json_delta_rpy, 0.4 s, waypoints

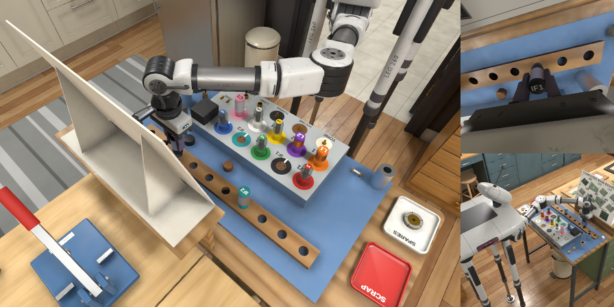R 842 -146 941, 0 -1 -100, 0 -100 1, 28. Base. Camera 1123 299 1572, -45 -39 -80, -66 75 0

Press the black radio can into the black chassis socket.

{"arm": {"position": {"x": -43.2, "y": 79.7, "z": 102.8}, "rotation": {"roll": 0.1, "pitch": 0.2, "yaw": 0.0}, "grip": 0.00}, "base": {"forward": -0.2, "left": -0.2, "turn_left": 0.0}}
